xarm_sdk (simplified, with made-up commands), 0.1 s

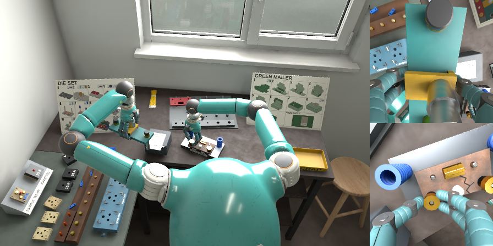R 525 38 811, -1 0 -100, -74 -67 0, 20, tips 0 -20 146, 12 16 146, -12 18 147. L 455 334 988, 0 0 -100, 84 -54 0, 65, tips 0 41 145, 12 -41 146, -12 -41 146. Base. Camera -542 209 1979, 71 -9 -69, -11 -99 1
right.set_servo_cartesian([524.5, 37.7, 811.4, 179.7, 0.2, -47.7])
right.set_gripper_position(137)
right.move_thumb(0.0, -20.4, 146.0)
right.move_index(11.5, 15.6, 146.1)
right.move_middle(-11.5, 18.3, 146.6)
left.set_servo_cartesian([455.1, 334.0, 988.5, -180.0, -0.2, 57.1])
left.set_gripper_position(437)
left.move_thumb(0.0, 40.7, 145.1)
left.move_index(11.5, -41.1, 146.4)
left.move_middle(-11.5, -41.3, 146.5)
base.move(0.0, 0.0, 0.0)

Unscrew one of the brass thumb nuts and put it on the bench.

right.set_servo_cartesian([524.3, 36.8, 811.4, 179.7, 0.2, -75.4])
right.set_gripper_position(178)
right.move_thumb(0.0, -23.9, 146.0)
right.move_index(11.5, 20.2, 146.1)
right.move_middle(-11.5, 21.3, 146.6)
left.set_servo_cartesian([454.6, 333.2, 993.7, -180.1, -0.2, 57.1])
left.set_gripper_position(337)
left.move_thumb(0.0, -6.0, 126.2)
left.move_index(11.5, -1.0, 134.4)
left.move_middle(-11.5, -1.3, 135.4)
base.move(0.0, -0.2, 0.0)
